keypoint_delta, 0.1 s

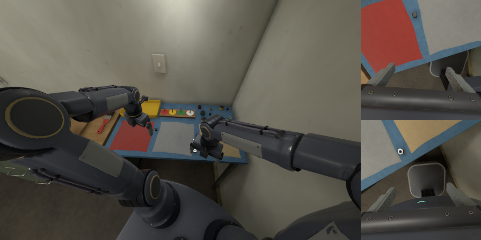R 110 536 241, 0 100 0, 88 0 -47, 110. L -204 514 382, 0 100 0, 88 0 -47, 110. Base. Camera 1541, 0 75 66, 100 0 0

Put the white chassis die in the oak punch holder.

R500500501 L500501501 B533521567
